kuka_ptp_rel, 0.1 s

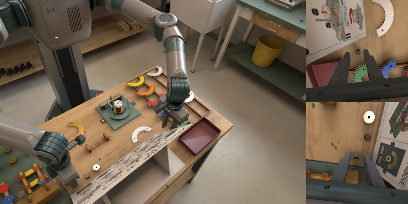R joints 89 42 -101 78 -89 78 -54, 701 -333 22, 0 0 -100, 100 1 0, 34. L joints 90 11 -99 53 -84 82 -49, 776 97 55, 0 0 -100, -100 -1 0, 35. Torso joints 648. Base. Camera 1067 -339 821, -44 48 -76, 66 75 9

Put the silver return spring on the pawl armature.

R: PTP_REL {A1 0.02, A2 0.02, A3 0.04, A4 -0.12, A5 0.11, A6 0.06, A7 -0.16}
R: GRIP(9.1)
